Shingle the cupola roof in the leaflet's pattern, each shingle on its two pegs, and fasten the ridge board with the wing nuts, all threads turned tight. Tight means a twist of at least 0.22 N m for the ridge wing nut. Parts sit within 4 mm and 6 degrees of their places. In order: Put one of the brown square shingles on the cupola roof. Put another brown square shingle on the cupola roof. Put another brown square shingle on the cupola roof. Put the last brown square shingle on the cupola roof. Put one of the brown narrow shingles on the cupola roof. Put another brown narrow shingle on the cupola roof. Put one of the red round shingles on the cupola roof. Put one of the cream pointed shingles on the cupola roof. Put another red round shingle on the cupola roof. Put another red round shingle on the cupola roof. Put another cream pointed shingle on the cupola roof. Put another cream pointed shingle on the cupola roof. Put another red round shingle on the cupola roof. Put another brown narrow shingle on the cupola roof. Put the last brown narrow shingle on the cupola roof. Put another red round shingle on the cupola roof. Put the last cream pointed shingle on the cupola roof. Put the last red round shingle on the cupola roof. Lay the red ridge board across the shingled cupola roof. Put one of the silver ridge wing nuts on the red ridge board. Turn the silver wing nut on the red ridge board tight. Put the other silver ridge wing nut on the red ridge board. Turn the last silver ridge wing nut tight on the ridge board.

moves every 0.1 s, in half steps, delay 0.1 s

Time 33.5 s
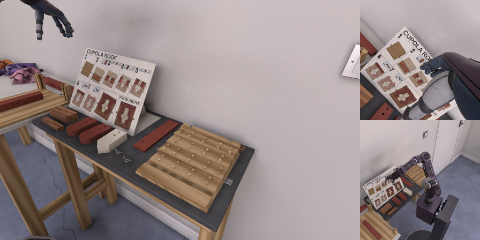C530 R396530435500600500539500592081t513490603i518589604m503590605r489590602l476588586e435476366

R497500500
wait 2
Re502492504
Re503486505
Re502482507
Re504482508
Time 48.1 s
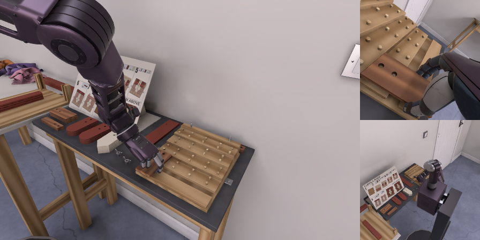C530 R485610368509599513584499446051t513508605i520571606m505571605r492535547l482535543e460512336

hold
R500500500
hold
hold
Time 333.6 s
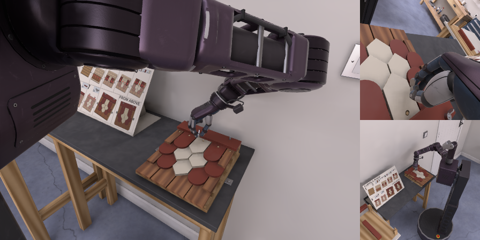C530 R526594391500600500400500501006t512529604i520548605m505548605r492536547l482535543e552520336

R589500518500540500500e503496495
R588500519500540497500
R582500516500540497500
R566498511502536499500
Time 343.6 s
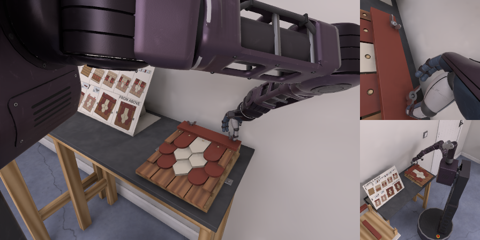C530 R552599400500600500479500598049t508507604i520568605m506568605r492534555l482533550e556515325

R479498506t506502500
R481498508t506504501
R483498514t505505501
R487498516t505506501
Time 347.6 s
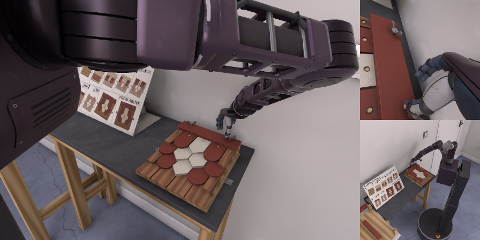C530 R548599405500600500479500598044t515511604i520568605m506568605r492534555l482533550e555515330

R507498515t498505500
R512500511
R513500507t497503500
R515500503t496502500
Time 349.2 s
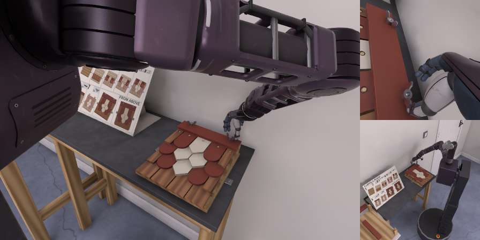C530 R554600401500600500479500598047t507509604i520568605m506568605r492534555l482533550e556517326

R478498495t506499500
R479498499t506501500
R480498504t506501500e499490511
R479498506t505503500
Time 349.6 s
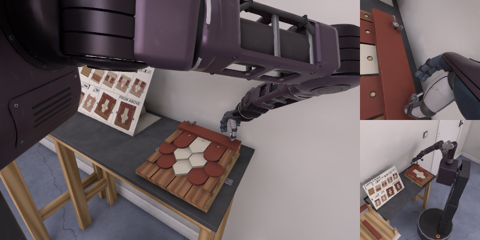C530 R551600400500600500479500598049t511506604i520568605m506568605r492534555l482533550e556516325

R483498511t505504500
R486498514t505505500
R490498516t504506500
R492498519t503507500
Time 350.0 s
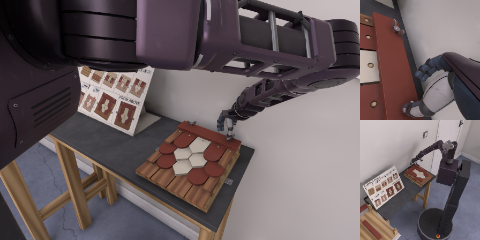C530 R548600402500600500479500598049t514507604i520568605m506568605r492534555l482533550e556514328

R498498520
R502498519t501508500
R505498516t500508500
R509498514t498508500
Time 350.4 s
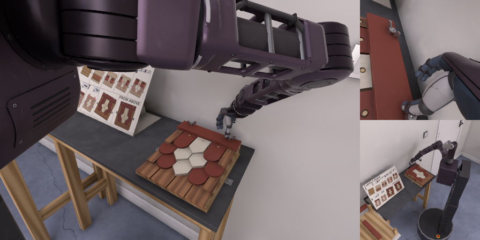C530 R548600406500600500479500598047t516509604i520568605m506568605r492534555l482533550e555515331

R513498510
R517498505t496506500
R517498502t495504500
R517500496t494502500
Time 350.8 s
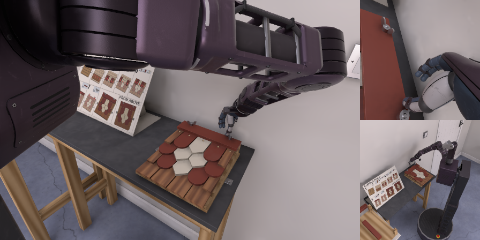C530 R551600408500600500479500598041t517515605i520568605m506568605r492534555l482533550e554517332

R517500492t493500500
R516500487
R512500483t493497499
R508500481t494495499
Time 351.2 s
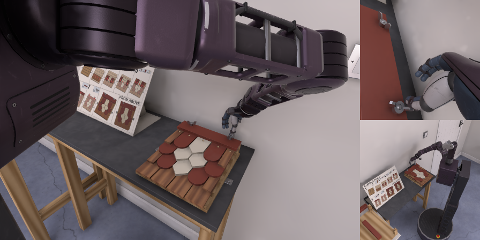C530 R554600407500600500479500598038t513518605i520568605m506568605r492534555l482533550e555518330

R502500477t495493499
R498500478t497492500
R491500479t499491500
R488500482t502492500
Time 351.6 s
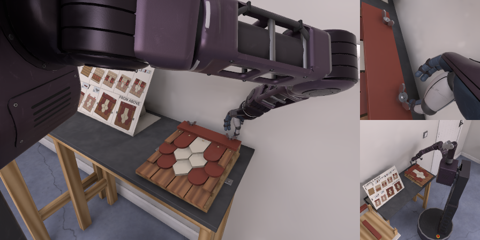C530 R555600403500600500479500598041t508515604i520568605m506568605r492534555l482533550e555518327

R485500484t503493500
R481498490t505495501
R479498494t505496501
R477498498t506498501
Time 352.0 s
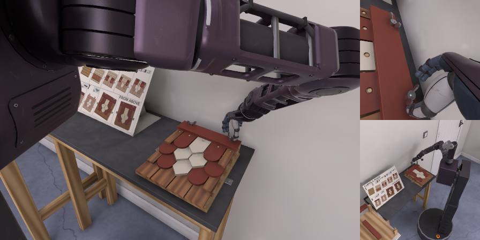C530 R553600400500600500479500598048t508508604i520568605m506568605r492534555l482533550e556516325

R478498502t506500501
R481498508t506502500
R483498511t505504500
R484498513t505505500e497494518
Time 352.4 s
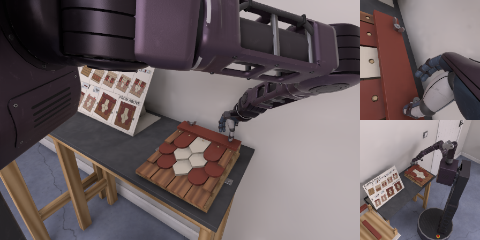C530 R549600401500600500479500598050t512505604i520568605m506568605r492534555l482533550e556516326

R489498514t504506500
R491496515t504507500
R494496515t503509500
R494496515t502510500
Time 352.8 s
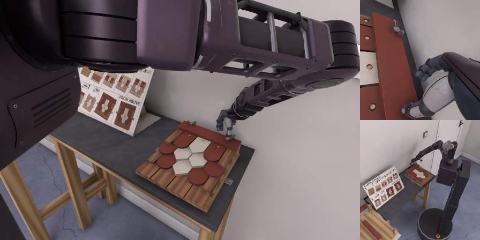C530 R548600403500600500479500598051t514504604i520568605m506568605r492534555l482533550e555515329

R496498514t502512500
R497498515t501514500
Rt500516500
R497496513t499518499
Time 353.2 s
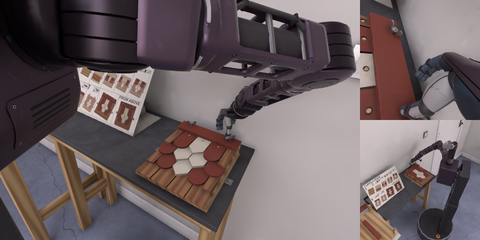C530 R548600405500600500479500598053t515502604i520568605m506568605r492534555l482533550e555515330

Rt499520499
Rt499522498
Rt498523498
Rt498524497
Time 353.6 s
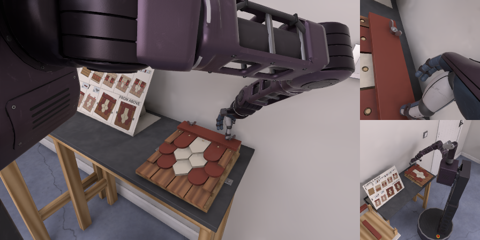C530 R548600405500600500479500598052t515503604i520568605m506568605r492534555l482533550e555516331

Rt497525497
Rt497526497
Rt497526496
Rt497527496
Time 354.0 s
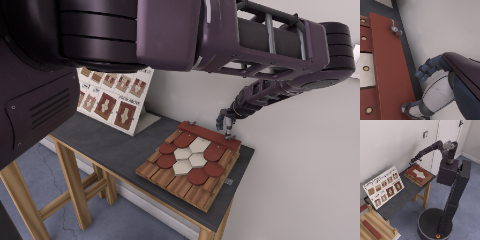C530 R548600404500600499479501598049t515506604i520568605m506568605r492534555l482533550e555516331

Rt496527496
Rt496527495
Rt496527495
R496496508t496528495
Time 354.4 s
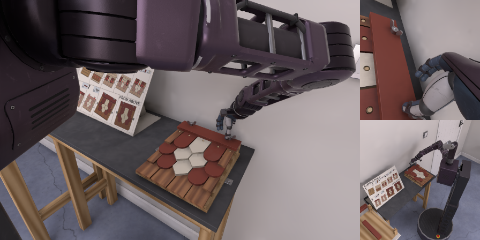C530 R548600404500600499479501598048t514508605i520568605m506568605r492534555l482533550e555516331

R494494499
R493494495t496527494
R495494497
R496486501
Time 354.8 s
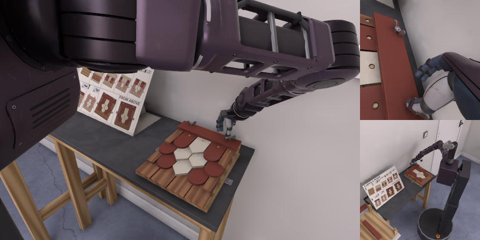C530 R548600402500600499479501598039t511516604i520568605m506568605r492534555l482533550e555515329

R495476507t499518495
R495458509t500515496
R496440508t500513497
R492428499t500507498
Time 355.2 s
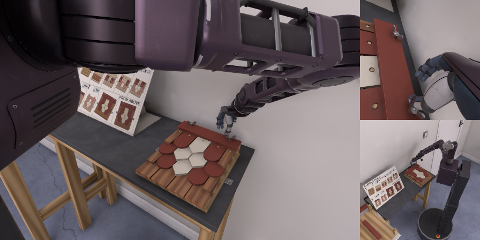C530 R547595402500600500479500598029t511527602i520568605m506568605r492534555l482533550e556513326

R484428480t501487503
R466428455t502482504
R453430435t501484503
R444442424t501491501
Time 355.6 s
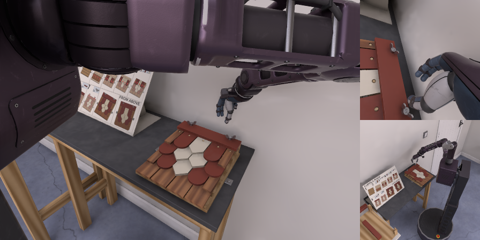C530 R543580396500600500479500598038t512517604i520568605m506568605r492534555l482533550e558508317

R441456424
R452476441
R467490460
R481500480
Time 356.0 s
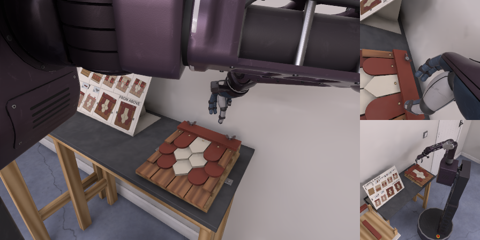C530 R533572383500600501479499598044t513511605i520568605m506568605r492534555l482533550e558508301

hold
hold
hold
hold
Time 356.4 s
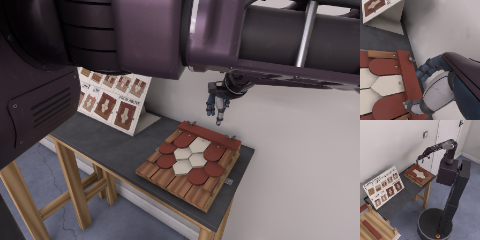C530 R532572381500600500479500598044t513511605i520568605m506568605r492534555l482533550e558508298

hold
hold
hold
hold
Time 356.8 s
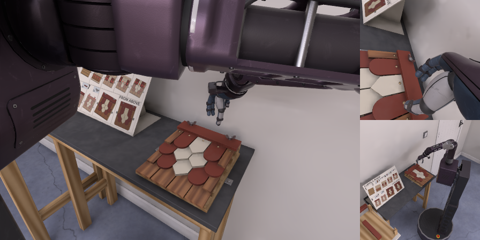C530 R532572381500600500479500598044t513511605i520568605m506568605r492534555l482533550e558508298

hold
hold
hold
hold
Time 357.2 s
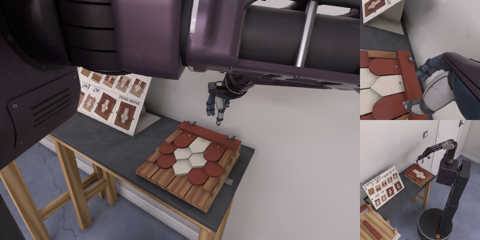C530 R532572381500600500479500598044t513511605i520568605m506568605r492534555l482533550e558508298

done
